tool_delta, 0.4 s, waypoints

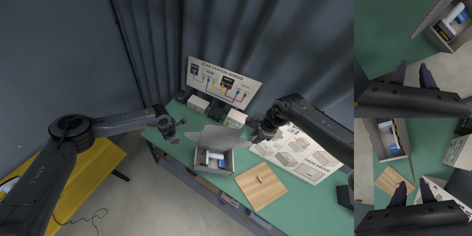R 422 664 312, 0 100 0, 18 0 98, 36. L -11 729 337, 20 97 11, 40 2 -92, 36. Base. Camera 942, 0 83 56, 100 0 0

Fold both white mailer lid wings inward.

R500500500 L553480452483510548500 B500500500
